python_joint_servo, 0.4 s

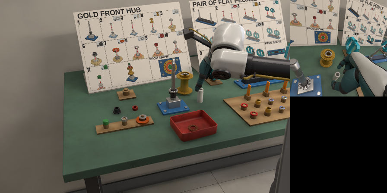R joints -10 38 106 -1 -77 100, 394 -494 68, 32 6 -95, 17 -99 0, 24, tips 15 20 124, 15 74 126, 6 43 74, -10 41 64, -22 40 58. Torso joints 457. Base. Camera 164 245 458, 44 -75 -50, -87 -49 -4
arm.servo_j([-0.180, 0.669, 1.854, -0.011, -1.350, 1.751])
arm.gripper.move(0.024)
arm.move_thumb(0.015, 0.020, 0.124)
arm.move_index(0.015, 0.074, 0.126)
arm.move_middle(0.006, 0.043, 0.074)
arm.move_ring(-0.010, 0.041, 0.064)
arm.move_little(-0.022, 0.040, 0.058)
torso.move(0.457)
base.move(0.000, 0.000, 0.000)

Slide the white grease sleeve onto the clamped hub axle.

arm.servo_j([-0.113, 0.621, 1.786, -0.050, -1.438, 1.734])
arm.move_middle(0.006, 0.044, 0.074)
arm.move_ring(-0.010, 0.041, 0.065)
arm.move_little(-0.021, 0.040, 0.059)
